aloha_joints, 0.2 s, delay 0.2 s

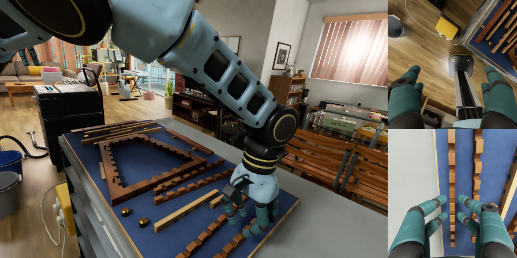R joints 47 114 -92 73 -57 57 71, 154 -720 62, 0 0 -100, 53 85 0, 17, tips 19 -17 131, 19 16 131, -19 16 131, -19 -17 131. L joints 119 47 -93 115 -65 98 -21, 385 143 308, 0 0 -100, 0 -100 0, 112, tips 19 66 131, 19 -66 131, -19 -66 131, -19 66 131. Torso joints 747. Base. Camera -172 -666 372, 91 21 -35, 25 -97 8
[2.068, 0.813, -1.618, 2.000, -1.127, 1.713, -0.360, 1.00, 0.019, 0.066, 0.131, 0.019, -0.066, 0.131, -0.019, -0.066, 0.131, -0.019, 0.066, 0.131, 0.817, 1.998, -1.606, 1.280, -0.996, 0.998, 1.237, 0.15, 0.019, -0.017, 0.131, 0.019, 0.016, 0.131, -0.019, 0.016, 0.131, -0.019, -0.017, 0.131, 0.747, 0.000, 0.000, 0.000]

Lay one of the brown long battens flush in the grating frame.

[2.068, 0.814, -1.618, 2.001, -1.127, 1.713, -0.360, 1.00, 0.019, 0.066, 0.131, 0.019, -0.066, 0.131, -0.019, -0.066, 0.131, -0.019, 0.066, 0.131, 0.822, 1.930, -1.681, 1.232, -0.957, 0.933, 1.211, 0.15, 0.019, -0.017, 0.130, 0.019, 0.016, 0.131, -0.019, 0.016, 0.131, -0.019, -0.016, 0.131, 0.747, 0.000, 0.000, 0.000]
